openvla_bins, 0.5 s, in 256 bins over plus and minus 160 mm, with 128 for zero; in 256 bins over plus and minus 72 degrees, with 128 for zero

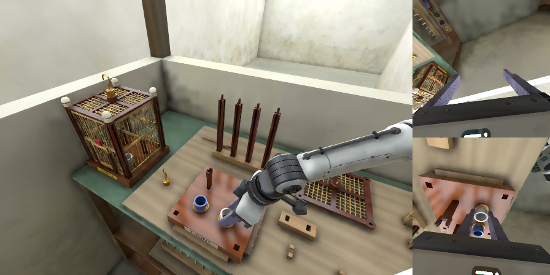R 62 226 556, -35 61 71, -50 52 -69, 39. L -461 128 93, -36 48 80, -70 43 -57, 128. Base. Head -25 37. Camera 589, 0 -80 -60

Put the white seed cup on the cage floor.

128 127 128 128 128 128 99 128 128 128 128 128 128 255 128 128 128 128 128
